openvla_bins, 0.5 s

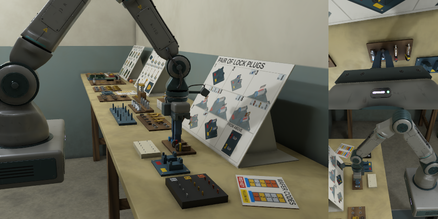R 38 90 1012, -1 98 22, 27 21 -94, 11. Camera 331, 0 -98 -22

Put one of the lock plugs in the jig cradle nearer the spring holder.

126 103 111 130 128 128 0
